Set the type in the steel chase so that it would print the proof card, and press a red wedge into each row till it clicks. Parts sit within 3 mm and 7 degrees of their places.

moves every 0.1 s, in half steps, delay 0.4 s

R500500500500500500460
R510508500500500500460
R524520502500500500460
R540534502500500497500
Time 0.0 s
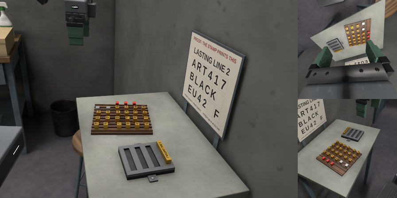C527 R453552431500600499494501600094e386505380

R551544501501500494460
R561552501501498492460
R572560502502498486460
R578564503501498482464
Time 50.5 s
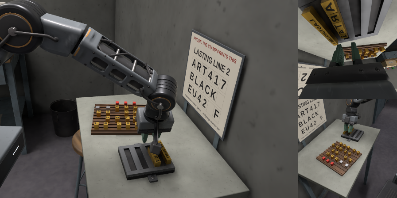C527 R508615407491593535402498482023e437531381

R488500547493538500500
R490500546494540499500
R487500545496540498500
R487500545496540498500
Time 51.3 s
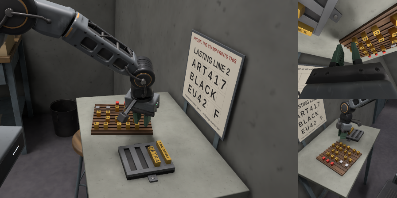C527 R503614427508597525408498539023e428525391

R486498544502540496500
R485498542502540493500
R485498542502540493500
R485498542504540495500
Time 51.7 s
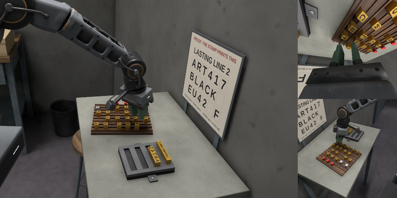C527 R500614435516597519421501561023e425524396

R486498541504540495500
R483500541505540494500
R482500542507540492500
R483502541507540492500
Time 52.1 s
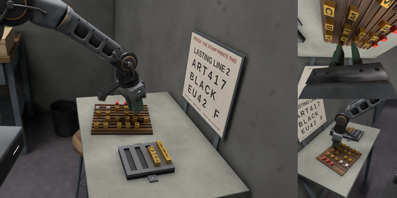C527 R497614445525596514442503581023e421523401

R484506538507536492500
R488512530505522494500
R492514519
R498510507500502500500
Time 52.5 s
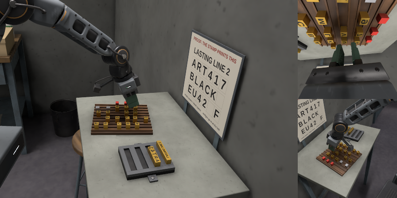C527 R493614455534594508471502596023e419524406

hold
hold
hold
hold
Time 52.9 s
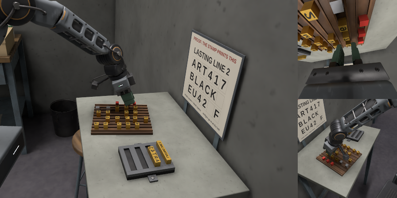C527 R491616461539592505488500599023e418525410

R500512500
R503522500
R503524500
R502518499
R499510498
hold
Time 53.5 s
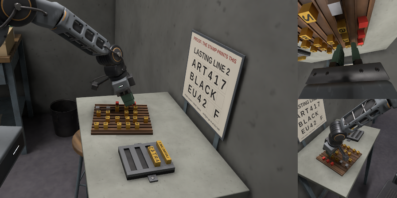C527 R491616461539592505488500599023e418526411

hold
R500500500500500500477
hold
hold
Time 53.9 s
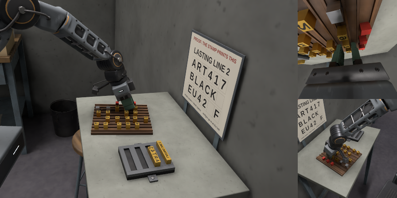C527 R491621461539592505488500599023e419528412

hold
hold
hold
hold
hold
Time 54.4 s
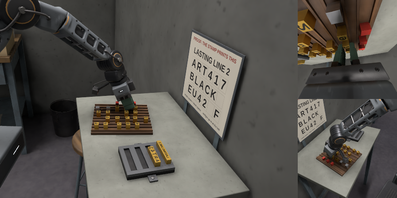C527 R491621461539592505488500599015e419528412

R500480500
R502462499500496500500
R502456493498484504500
R506462485495470506500
R512472473493462508500
R514482466493460508500
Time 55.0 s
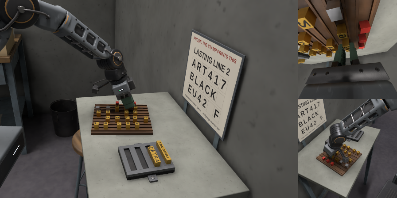C527 R491620461539592505488500599015e419527412

R517492459495462509500
R517496459496462508500
R515498458496460505500
R514500459496460505500
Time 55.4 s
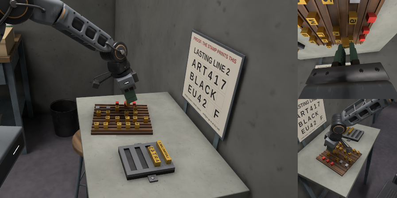C527 R493611457533594509466502594015e418524407

R514502459498460504500
R515502458498460504500
R514500456500460503500
R511500456501460504500
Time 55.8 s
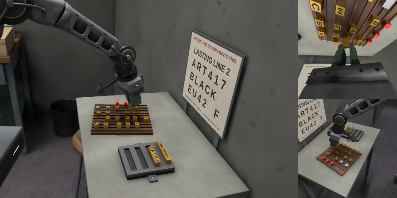C527 R496611449524596515441503581015e420523402

R513500455501460504500
R513500455501460502500
R514498456503460500500
R511498456504460502500
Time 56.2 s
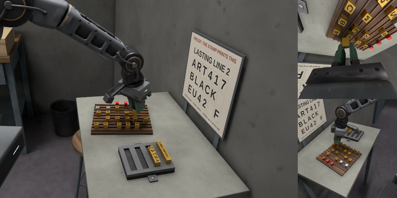C527 R499611440516597520420501561015e423523397

R513500455506460501500
R513500455506460501500
R512498453506460498500
R512498453506460498500
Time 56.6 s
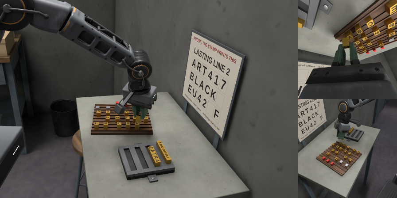C527 R502611430508596526406498535015e426524392

R511500451509460498500
R512502453509460498500
R513504452510462497500
R510506454510464497500
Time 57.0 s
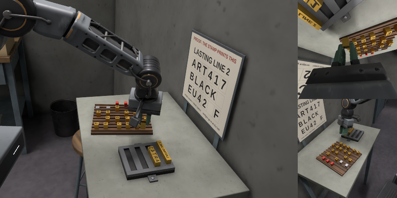C527 R504611420499595531400497506015e430526388

R509512465506478498500
R505516481
R504512495
hold
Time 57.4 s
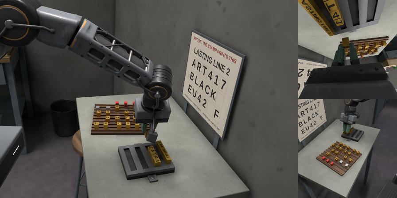C527 R507611410491593537403499477015e434529383

hold
R500498500
hold
hold
